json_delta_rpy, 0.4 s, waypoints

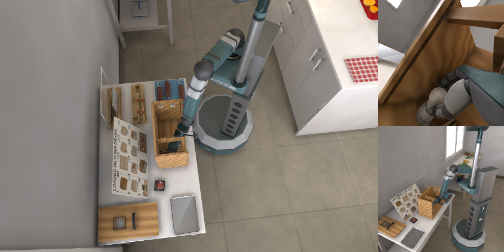R 111 668 857, -4 49 -87, 21 86 47, 36, tips 11 15 124, 21 66 126, 4 67 125. Base. Camera -190 1060 2426, 18 -36 -92, -89 -46 1

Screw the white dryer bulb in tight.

{"arm": {"position": {"x": -1.0, "y": 0.8, "z": 0.3}, "rotation": {"roll": 0.3, "pitch": 0.1, "yaw": -0.1}, "grip": 0.51, "thumb": {"thumb_x": 1.0, "thumb_y": -8.1, "thumb_z": 0.1}, "index": {"index_x": 0.1, "index_y": 11.7, "index_z": -0.4}, "middle": {"middle_x": -0.2, "middle_y": 10.7, "middle_z": 0.4}}, "base": {"forward": 0.1, "left": 0.0, "turn_left": 0.0}}
